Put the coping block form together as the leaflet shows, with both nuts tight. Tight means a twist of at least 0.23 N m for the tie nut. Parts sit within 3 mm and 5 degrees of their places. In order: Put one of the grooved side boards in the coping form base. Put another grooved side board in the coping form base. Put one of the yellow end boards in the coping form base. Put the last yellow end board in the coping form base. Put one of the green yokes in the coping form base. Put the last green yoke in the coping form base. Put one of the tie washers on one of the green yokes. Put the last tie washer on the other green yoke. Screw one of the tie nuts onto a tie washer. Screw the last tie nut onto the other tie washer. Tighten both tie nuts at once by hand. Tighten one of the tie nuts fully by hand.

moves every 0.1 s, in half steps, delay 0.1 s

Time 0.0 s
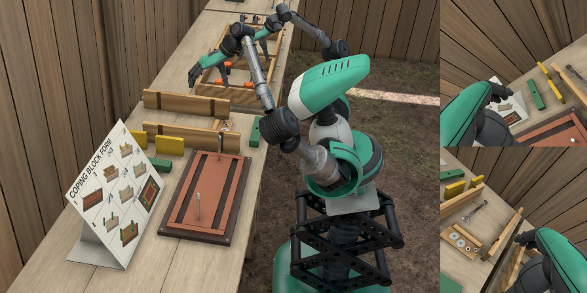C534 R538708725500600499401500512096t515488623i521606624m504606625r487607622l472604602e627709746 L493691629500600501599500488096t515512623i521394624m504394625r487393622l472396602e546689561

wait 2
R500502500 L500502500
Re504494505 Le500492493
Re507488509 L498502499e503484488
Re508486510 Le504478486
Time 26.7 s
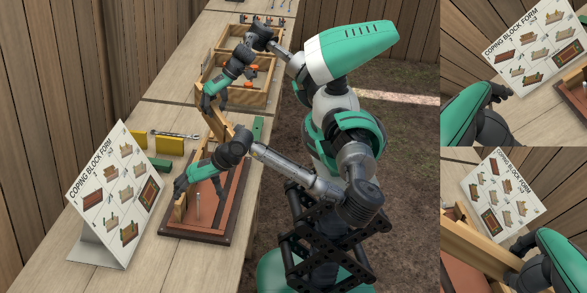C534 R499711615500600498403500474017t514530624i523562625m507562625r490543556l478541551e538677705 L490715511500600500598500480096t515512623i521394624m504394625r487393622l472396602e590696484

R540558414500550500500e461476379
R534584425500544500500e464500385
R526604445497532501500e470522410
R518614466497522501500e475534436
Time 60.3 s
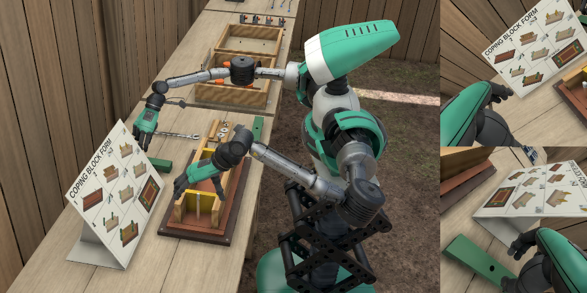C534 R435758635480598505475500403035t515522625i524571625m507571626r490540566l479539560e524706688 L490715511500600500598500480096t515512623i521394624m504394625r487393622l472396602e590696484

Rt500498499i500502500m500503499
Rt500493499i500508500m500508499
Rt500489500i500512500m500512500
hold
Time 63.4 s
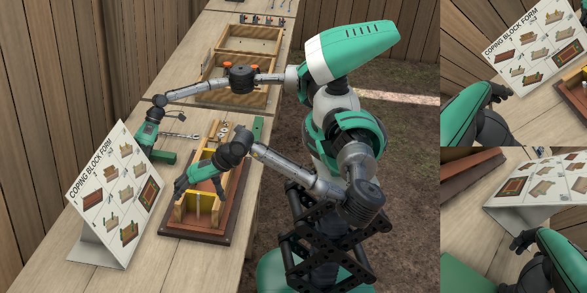C534 R434770635480598506476501403056t518512625i524583625m507583625r490540566l479539560e524711685 L490715511500600500598500480096t515512623i521394624m504394625r487393622l472396602e590696484

R502436501t497498499
R503452499t497498499
R500476500
hold
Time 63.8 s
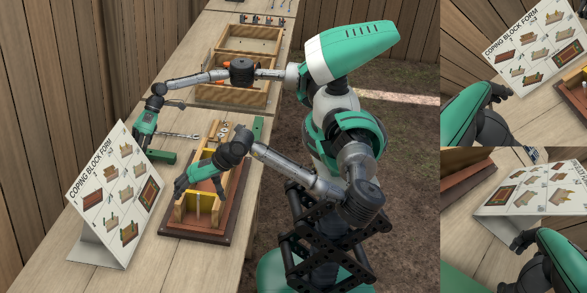C534 R434758635479598505476500403058t516511624i524583625m507583625r490540566l479539560e524706687 L491715511500600500598500480096t515512623i521394624m504394625r487393622l472396602e590696484

R500500500
hold
R501498503
R504500516
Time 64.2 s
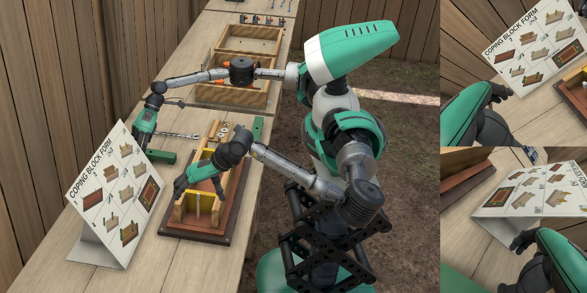C534 R434758635480598505476500403058t515510624i524583625m507583625r490540566l479539560e524706687 L490715511500600500598500480096t515512623i521394624m504394625r487393622l472396602e590696484

R508500530
R512500547
R515498553
R514498546
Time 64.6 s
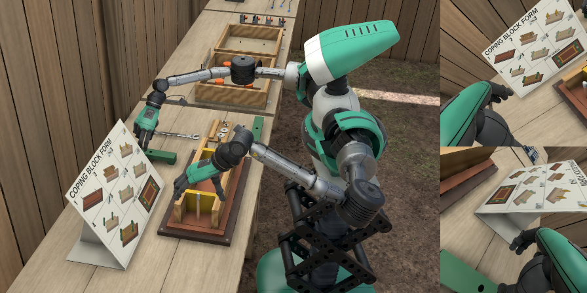C534 R435758642479598505476500403058t515510624i524583625m507583625r490540566l479539560e527707694 L490715511500600500598500480096t515512623i521394624m504394625r487393622l472396602e590696484

R509498531
R504500516
hold
hold
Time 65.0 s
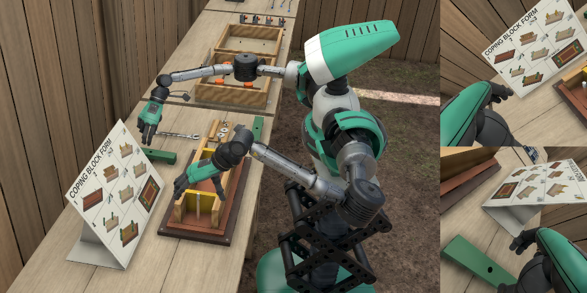C534 R437758648479598505476500403058t515510624i524583625m507583625r490540566l479539560e528707698 L490715511500600500598500480096t515512623i521394624m504394625r487393622l472396602e590696484

hold
R499514502
R499532502
R500548500e497514493
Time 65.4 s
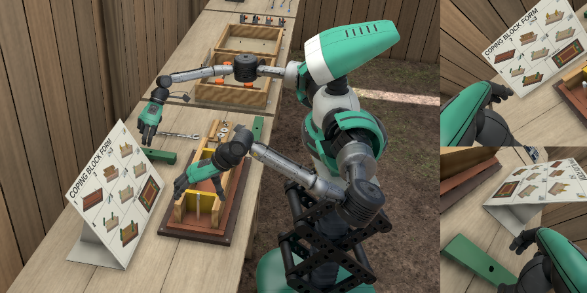C534 R437761648480598505476500403058t515510624i524583625m507583625r490540566l479539560e528708697 L490715511500600500598500480096t515512623i521394624m504394625r487393622l472396602e590696484

R500554500
R500552500
R500546500
R500534500
